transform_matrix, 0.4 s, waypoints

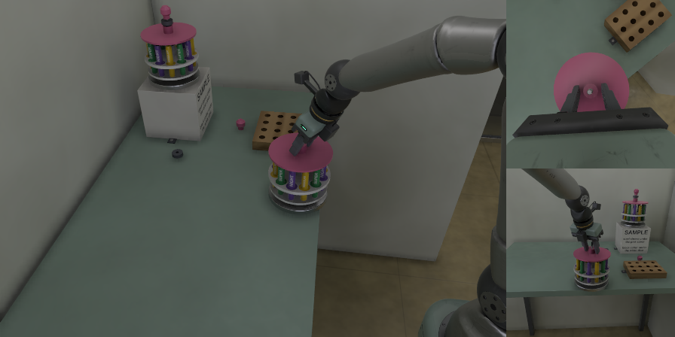R 408 -371 156, 34 -24 -91, -57 -82 0, 40. Base. Camera 378 486 767, 13 -77 -62, -99 -15 -2
matrix: 0.742 -0.575 0.345 0.408 -0.520 -0.818 -0.244 -0.371 0.422 0.001 -0.906 0.156; gripper: 0.040
base: 0.000 0.000 0.000

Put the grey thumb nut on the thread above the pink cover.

matrix: 0.743 -0.575 0.344 0.405 -0.521 -0.818 -0.243 -0.368 0.421 0.001 -0.907 0.169
